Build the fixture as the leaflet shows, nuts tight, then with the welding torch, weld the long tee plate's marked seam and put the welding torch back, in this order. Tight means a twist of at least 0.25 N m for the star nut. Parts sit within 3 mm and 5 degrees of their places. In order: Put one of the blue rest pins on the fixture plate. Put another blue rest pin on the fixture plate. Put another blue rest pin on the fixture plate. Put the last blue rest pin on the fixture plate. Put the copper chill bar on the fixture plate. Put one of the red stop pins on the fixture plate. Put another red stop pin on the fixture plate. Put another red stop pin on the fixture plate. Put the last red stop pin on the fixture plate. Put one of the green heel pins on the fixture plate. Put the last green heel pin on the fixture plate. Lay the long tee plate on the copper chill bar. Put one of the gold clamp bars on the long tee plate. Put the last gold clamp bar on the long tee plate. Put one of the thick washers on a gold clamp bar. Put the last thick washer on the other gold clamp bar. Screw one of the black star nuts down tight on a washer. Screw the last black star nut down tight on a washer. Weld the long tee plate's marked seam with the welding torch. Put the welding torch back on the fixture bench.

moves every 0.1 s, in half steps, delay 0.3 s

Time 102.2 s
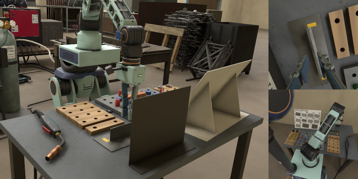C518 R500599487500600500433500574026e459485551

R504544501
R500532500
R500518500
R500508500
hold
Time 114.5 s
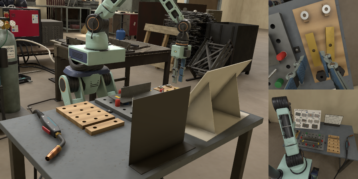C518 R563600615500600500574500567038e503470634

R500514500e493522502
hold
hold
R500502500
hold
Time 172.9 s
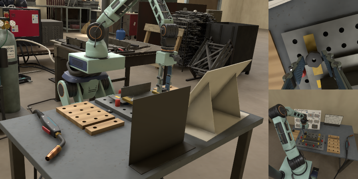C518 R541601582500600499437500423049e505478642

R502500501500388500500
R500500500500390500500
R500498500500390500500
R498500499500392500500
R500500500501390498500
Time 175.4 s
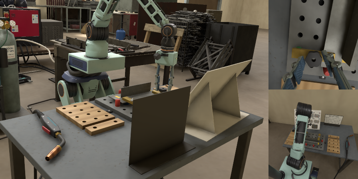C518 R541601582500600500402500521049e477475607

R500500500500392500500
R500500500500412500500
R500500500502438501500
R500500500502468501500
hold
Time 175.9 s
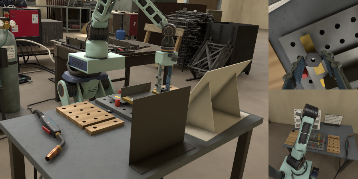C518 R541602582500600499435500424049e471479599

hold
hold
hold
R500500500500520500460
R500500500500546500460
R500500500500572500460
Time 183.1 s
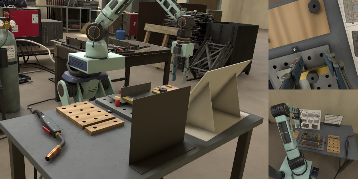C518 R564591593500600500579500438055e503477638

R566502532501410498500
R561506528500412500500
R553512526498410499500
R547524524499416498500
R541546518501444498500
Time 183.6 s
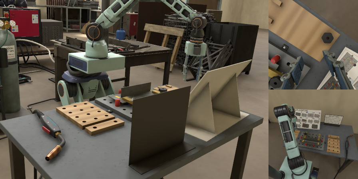C518 R582591602500600500598500519055e510485635

R535564515501470498500
R522562511500488500500
R508544507
R502522501501500498500
hold
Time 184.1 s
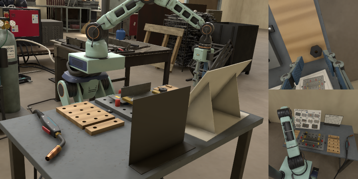C518 R593602608500600500574500567055e518495632

R498500499
hold
R500502500
R502510501
R502522501
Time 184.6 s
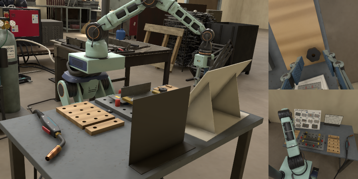C518 R593607608500600500574500567055e518496632

R500530500
R501528498
R501522498
R500514500500500500460
R500506500500500500460
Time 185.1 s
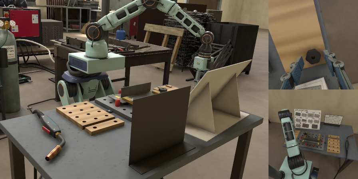C518 R593611608500600500574500567055e520499631

R500502500500500500460
R500500500500500500460
R500500500500500500490
R500500500500500500490
R500494500500496500490
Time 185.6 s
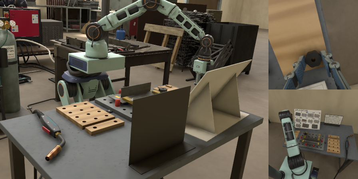C518 R593614608500600500574500567041e520500631

R500478500500486500500
R499454498500470500500
R488428492500444500500
R473412484500424500500
R453416469500412500500
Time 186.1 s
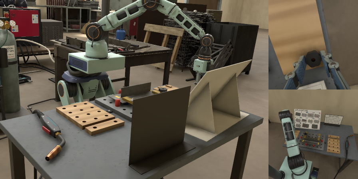C518 R593611608500600500569500573040e519498631

R437438459499410502500
R421462450501412502500
R413480443501418502500
R407492439499424502500
R407498439499426502500
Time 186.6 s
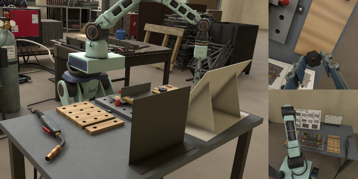C518 R582591600501600499501501600040e503483623

R409500442500428500500
R407500439499428502500
R407500439499428502500
R409500440501428502500
R407500439501426502500
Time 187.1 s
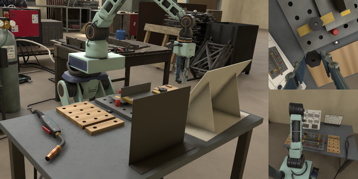C518 R554590582501600499430501571040e485475615

R407500439500426500500
R407500439500428500500
R407498439499428502500
R409500442499428502500
R411502442500428500500
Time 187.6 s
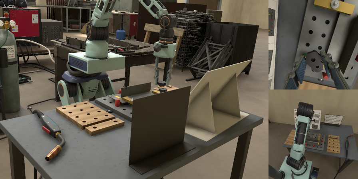C518 R532590567501600500401501517040e468472608

R413512443500428500500
R423524450499436502500
R455536470499464502500e464520466
R483538489500488500500
R497524497
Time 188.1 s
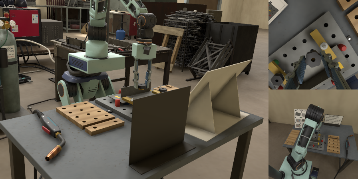C518 R507592551500600500412500452040e453473601

R500506500
hold
R500500500
hold
R500506500
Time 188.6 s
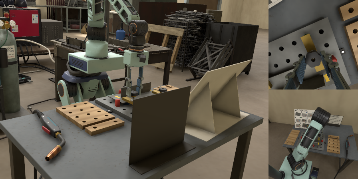C518 R503598549500600500418500443040e451476597

R501510498
R501512498
R500510500
R500506500498498499500
R500502500
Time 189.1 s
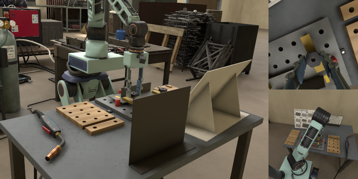C518 R503599548500600500417500444040e451477596

R500500500500500500500
hold
hold
R500500500500516500500
R500500500500540500500
R500500500500570500500
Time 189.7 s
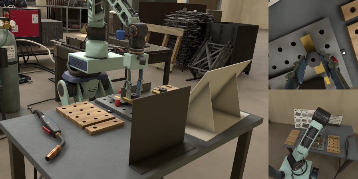C518 R503600548500600500418500443040e451477596

R500500500500594500500
R500500500500604500500
R500500500500608500500
R500500500500610500500
R500500500500610500500
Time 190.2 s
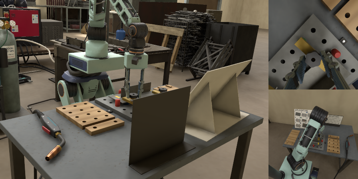C518 R503600548500600499400500499040e457475599

R500500500500610500500
R500500500500610500500
R500500500500612500500
R502500501500610500500
R502500501500608500500
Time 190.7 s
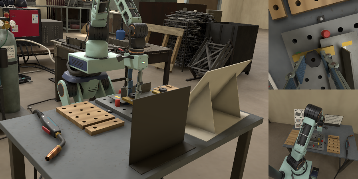C518 R503600548500600500457500590040e464473603

R502500499500612500500
R501500498500612500500
R501500498498610499500
R501500498498612499500
R501500498500612500500
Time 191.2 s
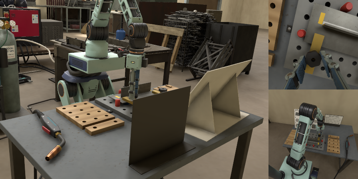C518 R503600548500600500547500588040e472473607

R501500498500612500500
R501500498498612499500
R501500498498608499500
R501500498500610500500
R501500498500610500500
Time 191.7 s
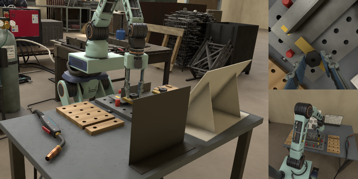C518 R503601549500600500600500503040e479474611

R501500498498612499500
R501500498500610500500
R501500498500612500500
R500500500500608500500
R500500500500610500500
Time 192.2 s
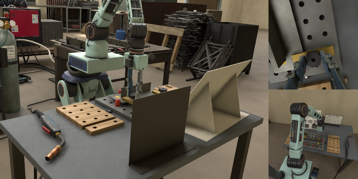C518 R503601548500600500553500415040e487475615

R500500500500610500500
R500500500500612500500
R500500500500612500500
R500500500502610501500e542526519
R500500500502594501500
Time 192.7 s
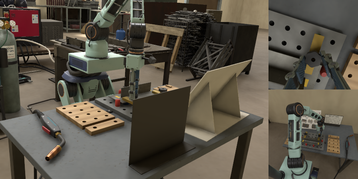C518 R503601548501600499454500411040e496479619

R502502501500572500510
R502502501500526500509
R502500501502478501500
R498500499502438501500
R498500499500408500500
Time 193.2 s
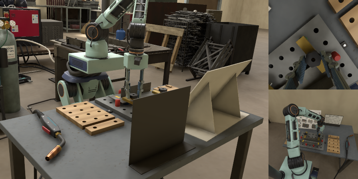C518 R503601548500600499404500474044e503483623

R498500499498394499500
R499500502500394500500
R500500500500396500500
R501500498500392500500
R500498500500394500500
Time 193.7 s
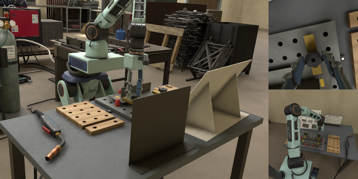C518 R503601548500600499444500417049e496479619

R500498500500394500500
R500500500500392500500
R499500502500396500500
R500500500500394500500
R500500500500394500500
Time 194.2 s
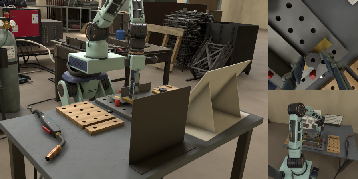C518 R503601548500600500541500409049e487476615

R500500500500396500500
R500500500500394500500
R498500499500394500500
R500500500500394500500
R500500500500394500500
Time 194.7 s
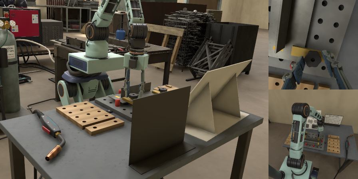C518 R503601548500600499599500486049e479474611

R500500500500394500500
R500500500500392500500
R500500500500392500500
R500500500500394500500
R500500500500396500500
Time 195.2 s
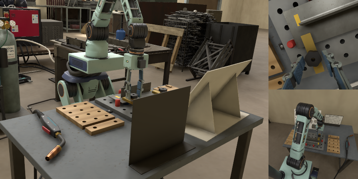C518 R503601548500600499565501576049e472473608

R500500500500392500500
R498500499500394500500
R500500500500394500500
R500500500499394502500
R500500500499394502500
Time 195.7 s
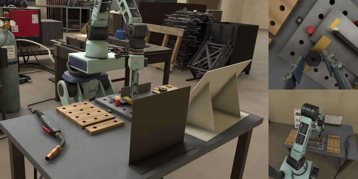C518 R503601548501600499470501596049e464473603

R500500500500392500500
R500500500500394500500
R500500500500392500500
R500500500500394500500
R498500499500394500500
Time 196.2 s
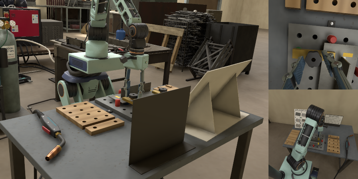C518 R503601548500600499403500526049e457475599

R499500502500410500500
R500502500502432501500e462518474
R500500500500460500500
R499500498500484500500
hold
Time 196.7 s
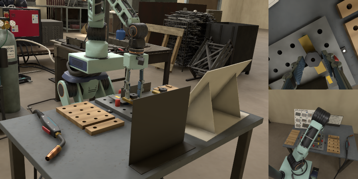C518 R503601549500600499421500439049e449478594

hold
R500500500500524500460
R500500500500550500460
R502500501500576500460
R500500500500596500460
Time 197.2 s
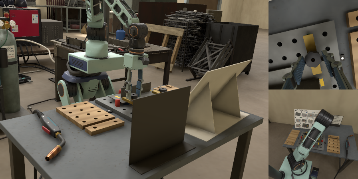C518 R503601548500600500424500435047e448479594

R500500500500604500500
R500500500500606500500
R500500500500608500500
R500500500498606499500
R500500500498606499500
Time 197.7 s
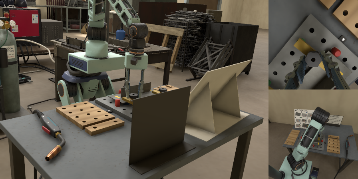C518 R503601548500600500400500505039e455476598

R500500500500608500500
R500500500500606500500
R500500500498608499500
R500500500498606499500
R500500500500606500500
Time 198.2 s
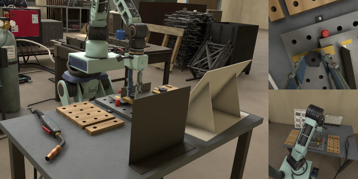C518 R503601548500600500460500592039e463474602

R502500499500606500500
R502500499498606499500
R501500498498606499500
R501500498500608500500
R501500498500604500500
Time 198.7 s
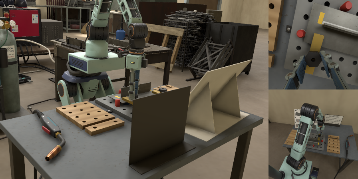C518 R503601548500600500547500588039e470473606

R501500498498604499500
R501500498500608500500
R501500498500606500500
R501500498500606500500
R501502498500606500500
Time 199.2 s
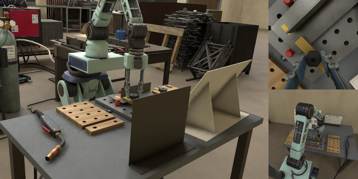C518 R503601549500600500600500507039e477473610

R501502498500606500500
R501502498500606500500
R500502500500606500500
R500502500500608500500
R500502500500606500500
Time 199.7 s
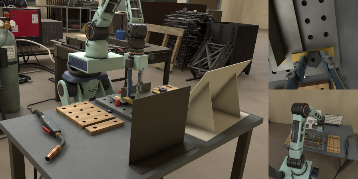C518 R503601548500600500559500419039e485475614

R500502500500606500500
R500502500500606500500
R500502500500604500500
R500502500502606501500
R500502500502604501500
